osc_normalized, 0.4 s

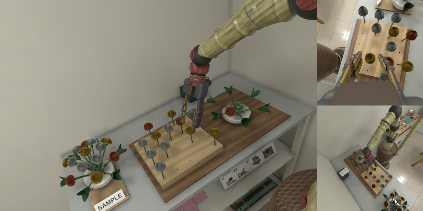R 469 301 176, -21 36 -91, 85 53 1, 56. Base. Camera -161 455 761, 81 -5 -59, -21 -96 -20

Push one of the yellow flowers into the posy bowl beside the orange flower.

[-0.011, 0.006, -0.186, 0.002, 0.012, 0.013, 0.16, 0.000, 0.000, 0.000]
